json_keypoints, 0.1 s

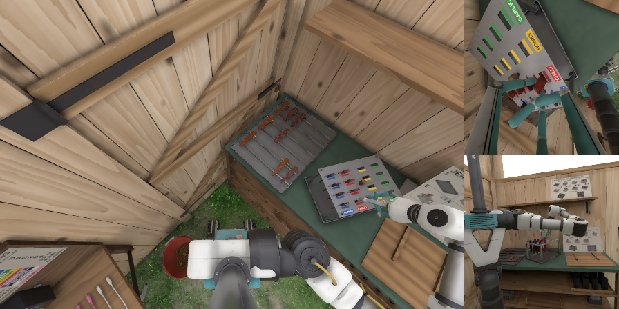R 204 -555 211, 38 10 -92, -62 77 -17, 44, tips 0 -20 200, -38 -22 122, -17 12 200. Base. Camera 47 -13 1033, 42 0 -91, -1 -100 -1
{"arm": {"points": [159.2, -567.0, 322.0, 224.0, -580.0, 216.9, 184.7, -530.9, 206.0], "thumb": [0.0, -20.5, 199.9], "index": [-37.8, -22.3, 121.8], "middle": [-16.9, 11.9, 200.2]}, "base": [0.0, 0.0, 0.000]}

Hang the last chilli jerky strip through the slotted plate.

{"arm": {"points": [158.1, -568.8, 299.6, 217.8, -576.3, 192.9, 187.7, -538.7, 184.6], "thumb": [0.0, -17.6, 199.1], "index": [-37.6, -22.3, 121.6], "middle": [-14.6, 7.7, 199.2]}, "base": [0.1, 0.1, 0.000]}
